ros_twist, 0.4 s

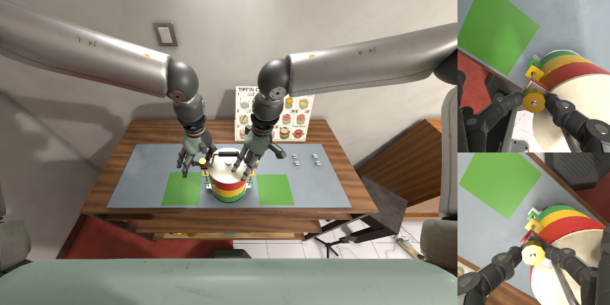R 458 -95 230, -1 1 -100, -68 73 1, 21, tips 0 -21 145, 23 84 143, 0 18 147, -23 84 143. L 457 97 231, 0 0 -100, 52 -86 0, 21, tips 0 21 145, 23 -81 144, 0 -18 147, -23 -78 145. Base. Head 0 52. Camera 131 0 697, 61 0 -79, 0 -100 0

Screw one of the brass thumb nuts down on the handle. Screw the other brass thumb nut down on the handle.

right_twist: {linear: {x: 0.001, y: 0.000, z: -0.001}, angular: {x: 0.00, y: 0.00, z: 0.05}}
right_gripper: {position: 0.006}
right_thumb: {thumb_x: 0.000, thumb_y: -0.024, thumb_z: 0.008}
right_index: {index_x: 0.000, index_y: -0.009, index_z: 0.007}
right_middle: {middle_x: 0.000, middle_y: 0.031, middle_z: 0.016}
right_ring: {ring_x: 0.000, ring_y: -0.008, ring_z: 0.007}
left_twist: {linear: {x: 0.000, y: 0.000, z: -0.001}, angular: {x: 0.00, y: -0.01, z: 0.06}}
left_gripper: {position: 0.007}
left_thumb: {thumb_x: 0.000, thumb_y: 0.012, thumb_z: 0.004}
left_index: {index_x: 0.000, index_y: -0.001, index_z: -0.003}
left_middle: {middle_x: 0.000, middle_y: -0.017, middle_z: 0.006}
left_ring: {ring_x: 0.000, ring_y: -0.003, ring_z: -0.001}
cmd_vel: {linear: {x: 0.000, y: 0.000}, angular: {z: 0.000}}
head: {pan: 0.00, tilt: 0.00}
